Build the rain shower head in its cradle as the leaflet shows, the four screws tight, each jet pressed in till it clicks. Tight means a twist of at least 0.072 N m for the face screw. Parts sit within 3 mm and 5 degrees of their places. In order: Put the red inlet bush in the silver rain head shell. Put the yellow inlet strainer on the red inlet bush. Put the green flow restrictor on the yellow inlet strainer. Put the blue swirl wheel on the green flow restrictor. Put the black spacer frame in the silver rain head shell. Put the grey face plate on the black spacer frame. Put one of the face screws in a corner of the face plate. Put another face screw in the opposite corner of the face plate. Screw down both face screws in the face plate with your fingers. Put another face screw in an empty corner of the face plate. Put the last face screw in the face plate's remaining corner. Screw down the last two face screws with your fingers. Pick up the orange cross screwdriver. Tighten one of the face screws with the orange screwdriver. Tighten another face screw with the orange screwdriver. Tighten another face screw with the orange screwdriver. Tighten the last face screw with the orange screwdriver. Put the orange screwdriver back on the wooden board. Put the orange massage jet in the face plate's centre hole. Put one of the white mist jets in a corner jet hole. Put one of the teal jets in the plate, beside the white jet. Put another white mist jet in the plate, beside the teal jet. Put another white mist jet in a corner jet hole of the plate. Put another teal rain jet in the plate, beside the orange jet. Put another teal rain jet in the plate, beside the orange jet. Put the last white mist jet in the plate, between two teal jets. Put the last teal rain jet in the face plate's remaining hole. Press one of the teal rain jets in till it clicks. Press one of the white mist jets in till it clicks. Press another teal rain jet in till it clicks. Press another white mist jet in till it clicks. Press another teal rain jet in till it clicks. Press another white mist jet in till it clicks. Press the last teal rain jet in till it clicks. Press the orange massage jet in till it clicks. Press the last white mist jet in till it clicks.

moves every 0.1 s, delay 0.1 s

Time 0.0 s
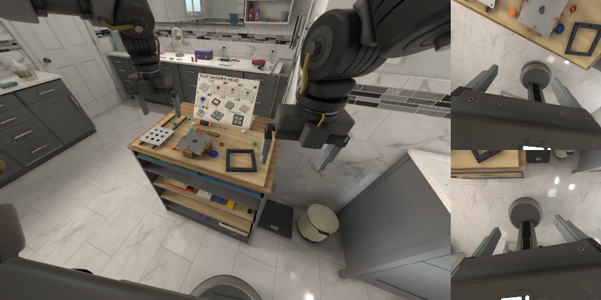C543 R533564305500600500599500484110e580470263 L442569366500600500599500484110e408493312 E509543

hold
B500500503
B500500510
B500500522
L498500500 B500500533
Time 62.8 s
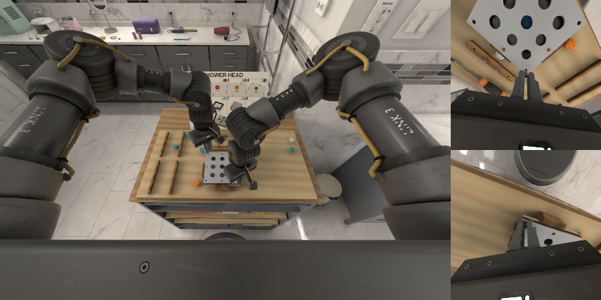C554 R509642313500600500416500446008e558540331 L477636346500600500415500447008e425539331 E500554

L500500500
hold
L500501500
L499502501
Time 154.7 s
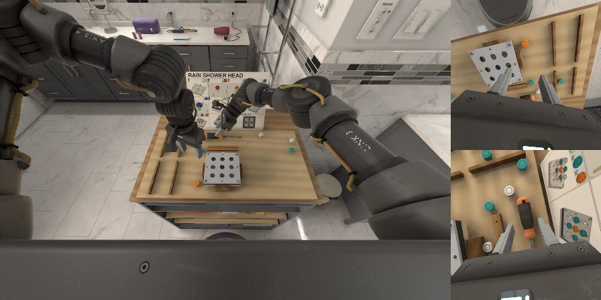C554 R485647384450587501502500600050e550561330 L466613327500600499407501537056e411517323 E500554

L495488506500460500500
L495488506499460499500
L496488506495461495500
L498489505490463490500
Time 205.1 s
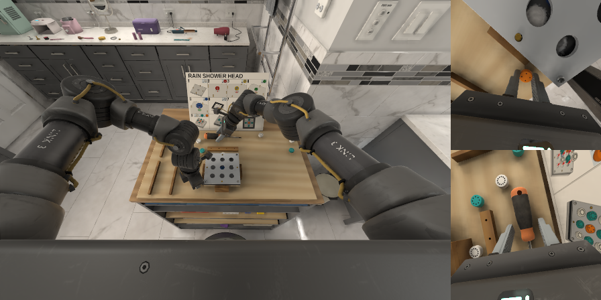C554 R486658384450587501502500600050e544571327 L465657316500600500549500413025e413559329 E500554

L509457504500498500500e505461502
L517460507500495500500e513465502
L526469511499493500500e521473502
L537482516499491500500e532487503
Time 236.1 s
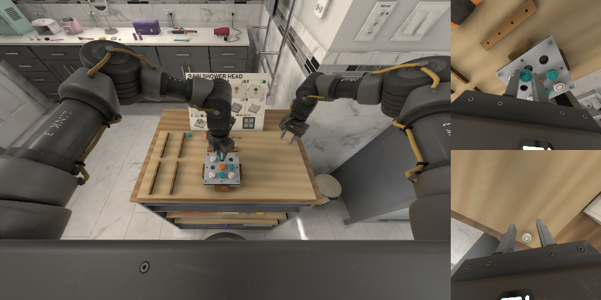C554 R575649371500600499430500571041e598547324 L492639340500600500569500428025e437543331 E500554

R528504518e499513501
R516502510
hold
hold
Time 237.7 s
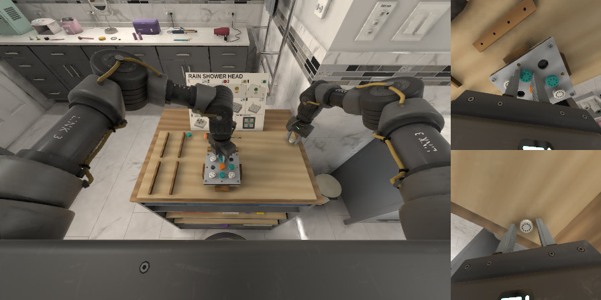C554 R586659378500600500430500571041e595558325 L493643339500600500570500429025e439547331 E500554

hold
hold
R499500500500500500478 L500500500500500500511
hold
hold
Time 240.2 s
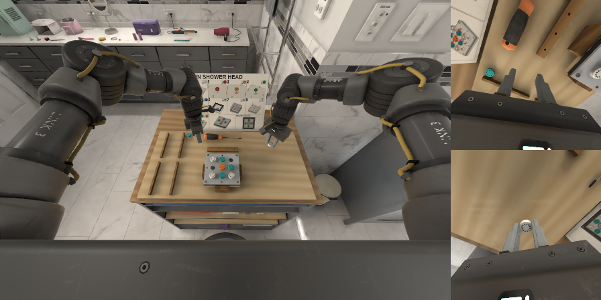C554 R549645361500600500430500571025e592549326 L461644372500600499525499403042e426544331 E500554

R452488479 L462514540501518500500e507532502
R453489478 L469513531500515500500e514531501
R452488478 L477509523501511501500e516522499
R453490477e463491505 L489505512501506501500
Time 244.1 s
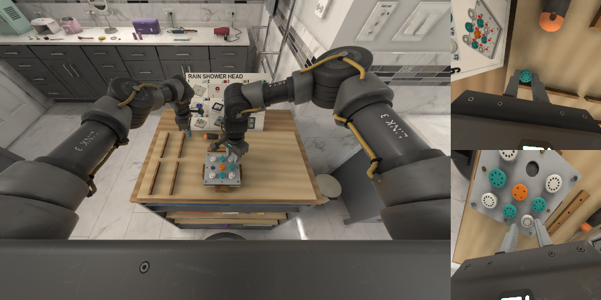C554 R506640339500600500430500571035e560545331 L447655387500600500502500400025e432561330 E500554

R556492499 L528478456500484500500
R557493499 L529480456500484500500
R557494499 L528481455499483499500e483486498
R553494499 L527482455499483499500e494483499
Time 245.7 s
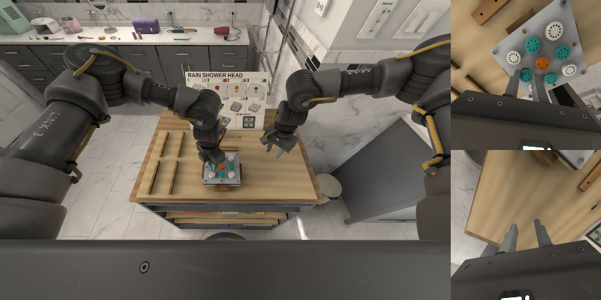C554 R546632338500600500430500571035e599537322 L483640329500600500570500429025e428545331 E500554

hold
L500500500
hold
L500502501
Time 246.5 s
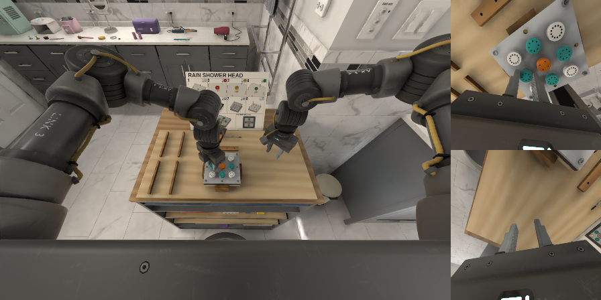C554 R546632338500600500430500571035e599537322 L483641329500600500570500429025e428545331 E500554

L500503500
L500503500
L500503500
hold
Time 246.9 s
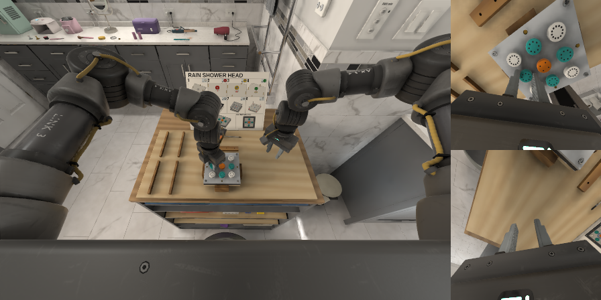C554 R546632338500600500430500571035e599537322 L483642329500600500570500429025e428546331 E500554

hold
L500501500500500500510
hold
hold
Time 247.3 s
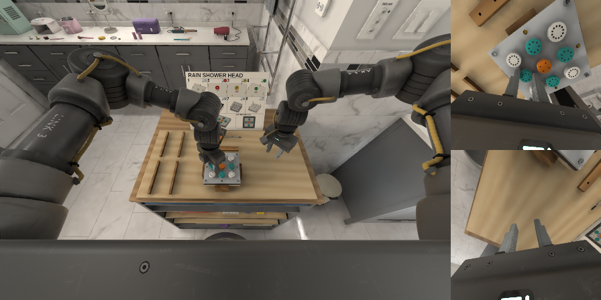C554 R546632338500600500430500571035e599537323 L483642329500600500570500429032e428547331 E500554

hold
hold
hold
L500494499
L500489500
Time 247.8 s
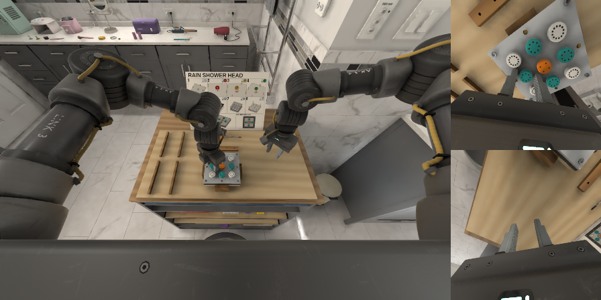C554 R546632338500600500430500571035e599537322 L483642329500600500570500429035e429547331 E500554

L500490500
L500495500
hold
hold
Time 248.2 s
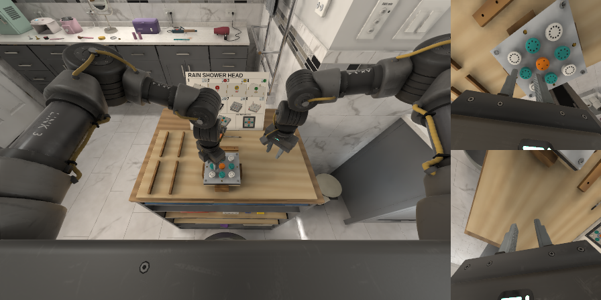C554 R546632338500600500430500571035e599537322 L483639329500600500570500429035e428544331 E500554

hold
L500500500500500500473
hold
hold
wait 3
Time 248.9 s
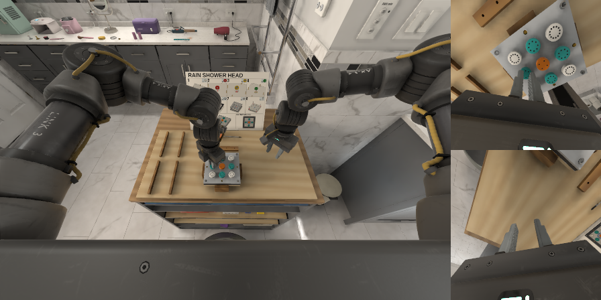C554 R546632338500600500430500571035e599537322 L483639329500600500570500429005e428544331 E500554

L500501500
L500503500
L500507500
L500510500
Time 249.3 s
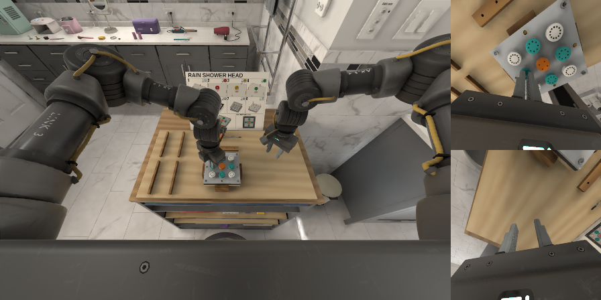C554 R546632338500600500430500571035e599537322 L483640329500600500570500429005e428545331 E500554

L500511500
L499515500
L499518500
hold
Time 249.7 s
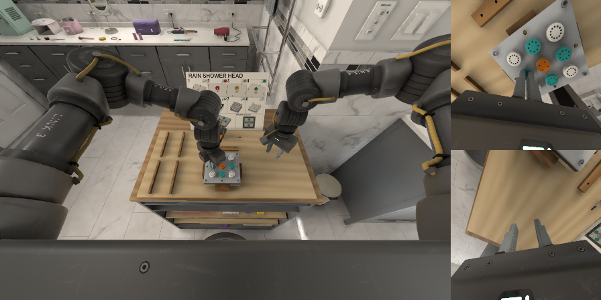C554 R546632339500600500430500571035e599537324 L483641331500600501570501429005e428546333 E500554

hold
L499509500
L499501502
L499495511
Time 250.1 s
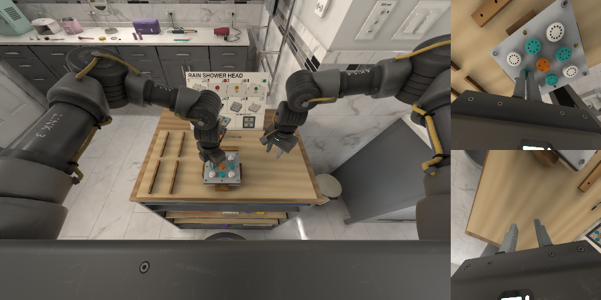C554 R546632339500600500430500571035e599537323 L483641330500600500570500429005e428546332 E500554

L500491521e498490500
L500494523e500491500
L500499521
L500504513
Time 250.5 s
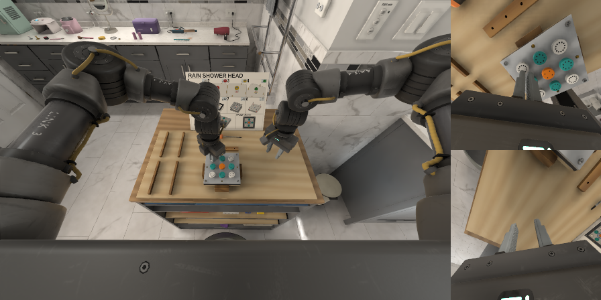C554 R546632338500600500430500571035e599537323 L483639337500600500570500429005e428544331 E500554

L500507506
L500510500
L500510499
L500514499
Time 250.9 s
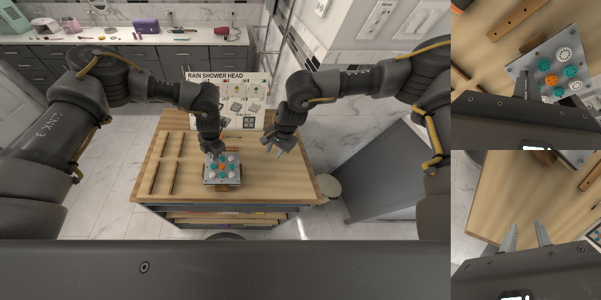C554 R546632338500600500430500571035e599537323 L483641340500600500570500429005e429545331 E500554

L500518499
L500518499
hold
hold
L500509499
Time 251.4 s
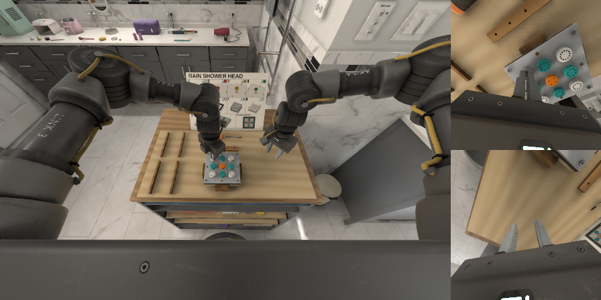C554 R546632339500600500430500571035e599538324 L483642341500600501570501429005e429546333 E500554

L502501499
L511495499
L521492499
L525493498
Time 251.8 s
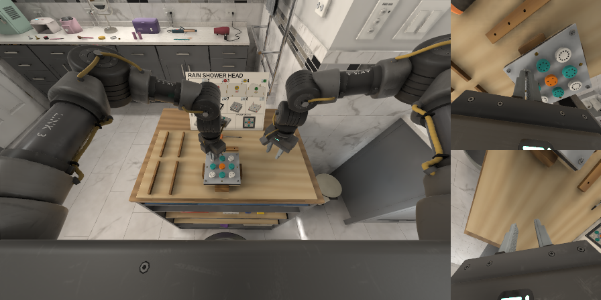C554 R546632338500600500430500571035e599537322 L484641339500600500570500429005e431545331 E500554

L522499498
L513504500
L504507501
L500509500e502504500
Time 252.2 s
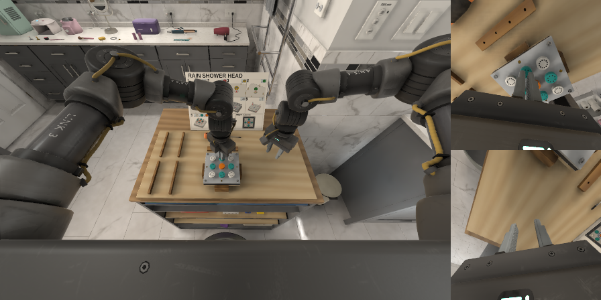C554 R546632338500600500430500571035e598537323 L492640340500600500570500429005e438546331 E500554

L500511499e503504500
L500514499
L500518499
R501502502 L499519499
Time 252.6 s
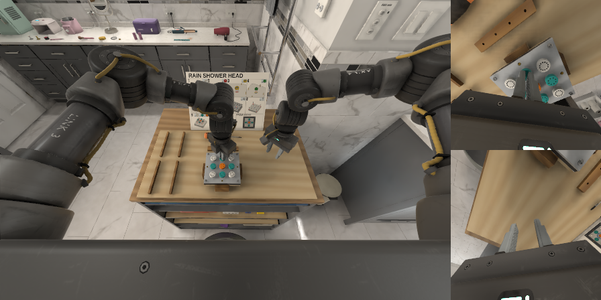C554 R546632339500600500430500571035e599537323 L493641340500600501570501429005e439546332 E500554

hold
hold
L500509499
L501500499
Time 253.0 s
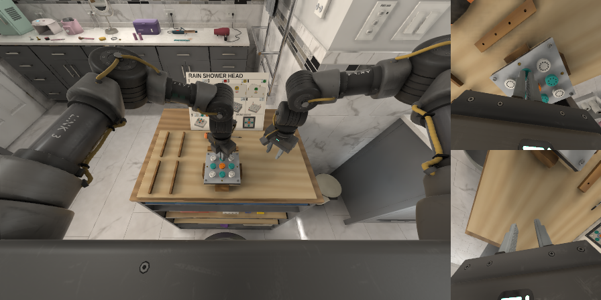C554 R546632339500600500430500571035e599538324 L493641341500600501570501429005e439546332 E500554

L510495499
L521492499
L525493499
L523499499
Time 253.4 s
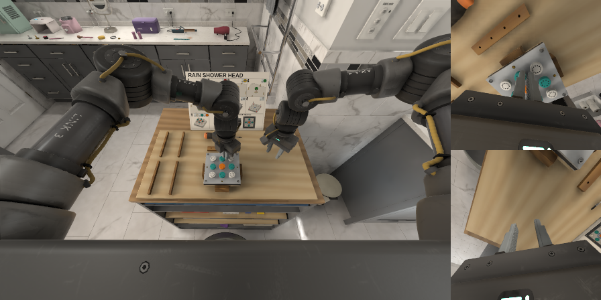C554 R546632338500600500430500571035e599537322 L498639339500600500570500429005e443545330 E500554

L513504500
L504507501
L499509501
L499511499
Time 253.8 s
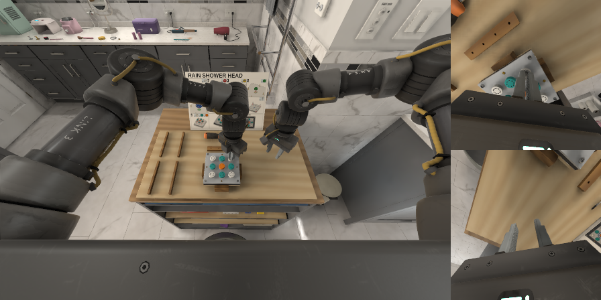C554 R546632338500600500430500571035e599537322 L503641339500600500570500429005e448546330 E500554

L499513499
L499517499
L499518499
hold
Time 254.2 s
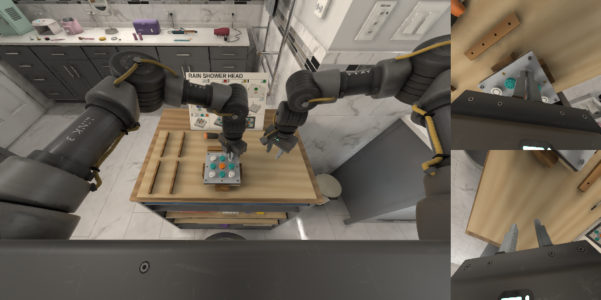C554 R546632339500600500430500571035e599538324 L503641341500600501570501429005e449548331 E500554

hold
hold
hold
L499509499
L499500497e499496500
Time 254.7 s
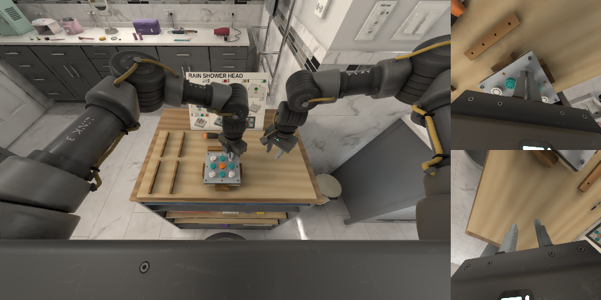C554 R546632339500600500430500571035e599538324 L503641341500600501570501429005e449548331 E500554

L499495488
L499491478
L499493475
L499499477
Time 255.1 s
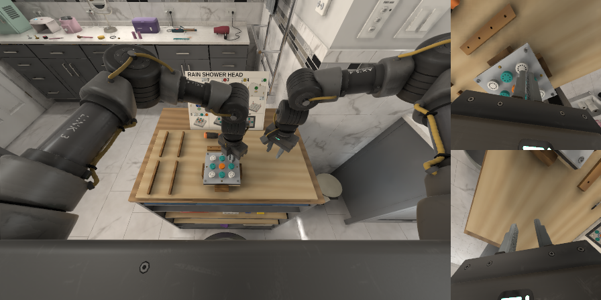C554 R546631338500600500430500571035e599537322 L503638334500600500570500429005e448545329 E500554

L500505486
L500507496
L500510500
L500511500
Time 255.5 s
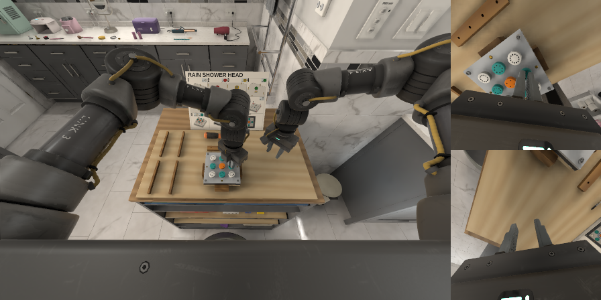C554 R546631338500600500430500571035e599537322 L503640329500600500570500429005e447546330 E500554

L500514499
L500518499
L500519499
hold
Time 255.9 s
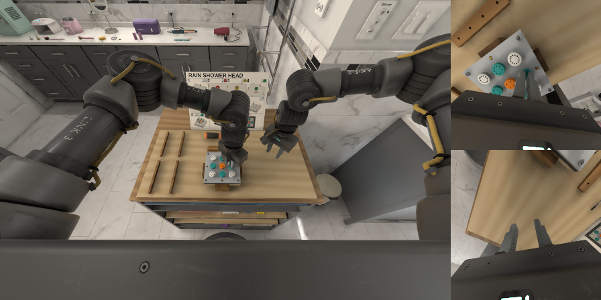C554 R546631339500600500430500571035e599537323 L503641331500600501570501429005e448547331 E500554

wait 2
L500509499
L500500497
L500495488e498494501
L500492479e500492500
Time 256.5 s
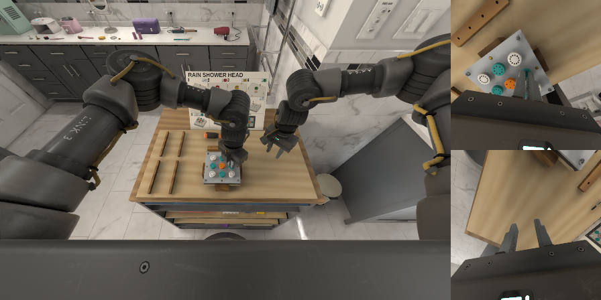C554 R546631338500600500430500571035e599537322 L503640329500600500570500429005e447547330 E500554

L499493474
L499499477
L500504487
L501508496
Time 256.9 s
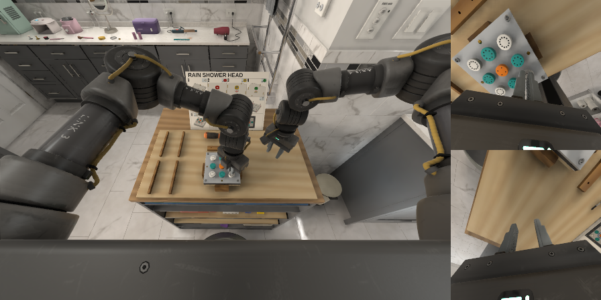C554 R546631339500600500430500571035e599537323 L503638321500600500570500429005e448546330 E500554

L500510500
L500510500
L499513500
L499517500
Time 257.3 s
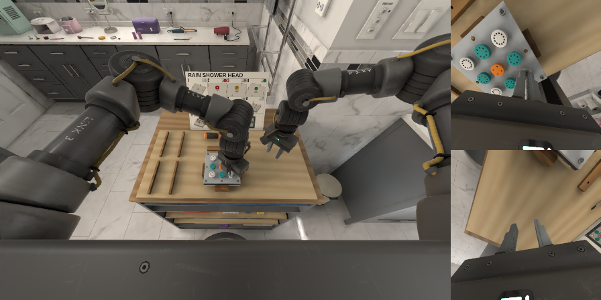C554 R546631338500600500430500571035e599537322 L503641319500600500570500429005e449548330 E500554

L499518500
hold
hold
hold
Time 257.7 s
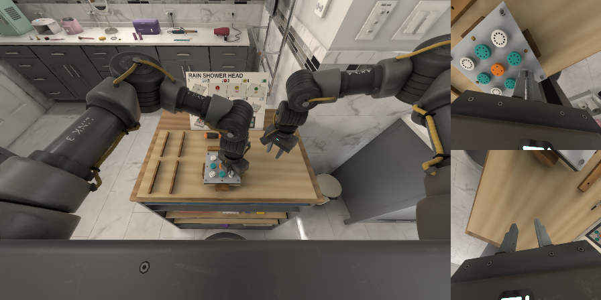C554 R546631339500600500430500571035e599537323 L503641320500600501570500429005e449548331 E500554

hold
L499509500
L498500500
L489495500
L479492500
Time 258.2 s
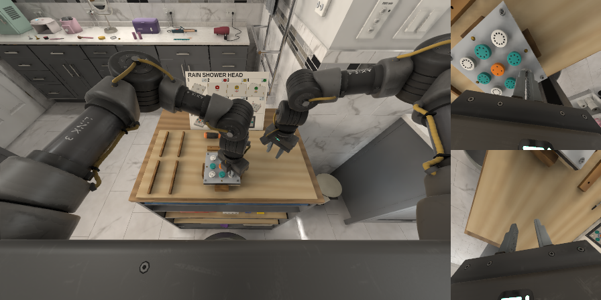C554 R546631338500600500430500571035e599537322 L502640319500600500570500429005e448547330 E500554

L475494499
L477499499e478496503
L486504500e489498501
L496507501e496503501
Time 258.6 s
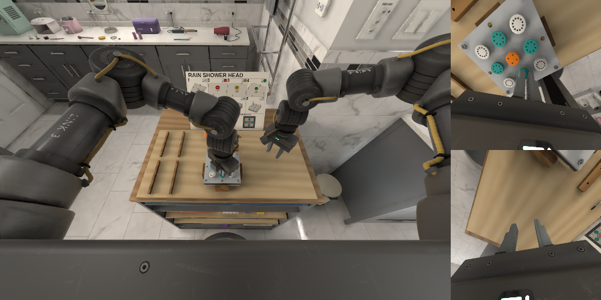C554 R547631338500600500430500571035e600537323 L494639319500600500570500429005e440546331 E500554

L500509500e501507500
L500511500
L500514500
L500518500
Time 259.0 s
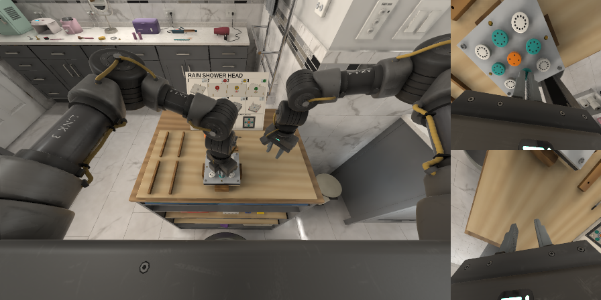C554 R546631339500600500430500571035e599537323 L493641320500600500570500429005e439547332 E500554

L500518500
hold
hold
hold
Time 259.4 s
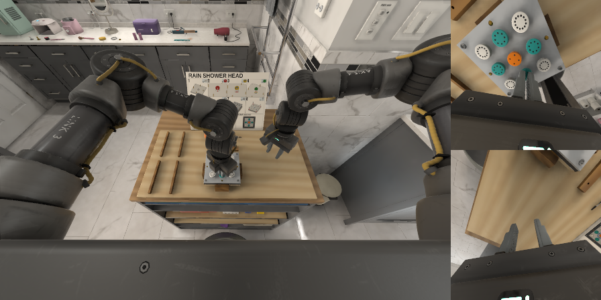C554 R546632339500600500430500571035e599537323 L493641320500600501570501429005e439548332 E500554

hold
L500509500
L500500501
L500495510
L500492520
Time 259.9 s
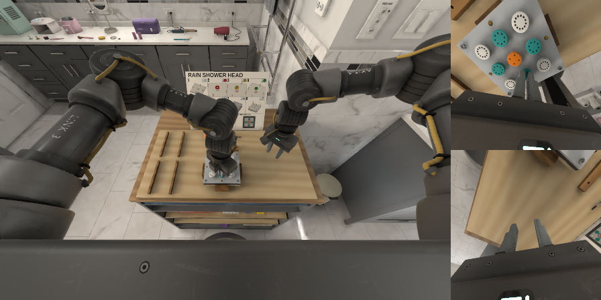C554 R546632338500600500430500571035e599537322 L493640320500600500570500428005e439547331 E500554

L500494523
L500499521
L500504514
L500507506
